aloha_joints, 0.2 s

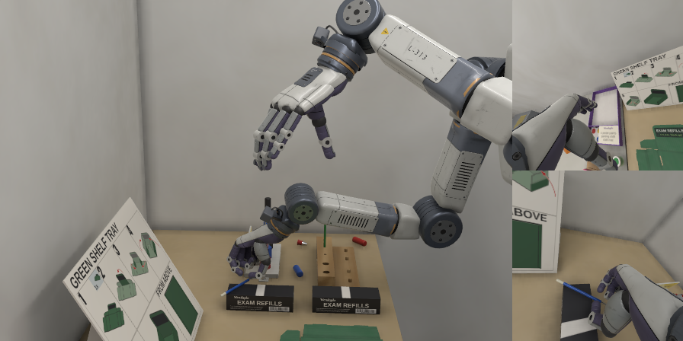R joints 5 12 16 96 -7 -68 51, 530 -441 48, 22 13 -97, 51 -86 0, 7, tips 17 31 106, 18 63 108, 6 43 74, -10 40 66, -21 39 59. L joints 91 12 -66 83 53 -98 61, 625 -8 452, 0 0 -100, -100 0 0, 96, tips 15 12 123, 21 -106 124, 4 -106 125, -13 -107 122, -28 -104 102. Torso joints 852. Base. Camera 1090 915 718, -38 -88 -27, -92 40 0
[1.593, 0.207, -1.158, 1.447, 0.928, -1.716, 1.062, 1.00, 0.015, 0.012, 0.123, 0.021, -0.106, 0.124, 0.004, -0.106, 0.125, -0.013, -0.107, 0.122, -0.028, -0.104, 0.102, 0.082, 0.212, 0.274, 1.684, -0.121, -1.194, 0.890, 0.08, 0.017, 0.031, 0.106, 0.018, 0.063, 0.108, 0.006, 0.043, 0.074, -0.010, 0.040, 0.066, -0.021, 0.039, 0.059, 0.852, 0.000, 0.000, 0.000]

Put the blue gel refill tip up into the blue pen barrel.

[1.593, 0.207, -1.158, 1.447, 0.928, -1.716, 1.062, 1.00, 0.015, 0.012, 0.123, 0.021, -0.106, 0.124, 0.004, -0.106, 0.125, -0.013, -0.107, 0.122, -0.028, -0.104, 0.102, 0.080, 0.211, 0.273, 1.677, -0.122, -1.185, 0.891, 0.08, 0.017, 0.031, 0.106, 0.017, 0.063, 0.108, 0.006, 0.044, 0.074, -0.010, 0.040, 0.066, -0.021, 0.039, 0.059, 0.852, 0.000, 0.000, 0.000]
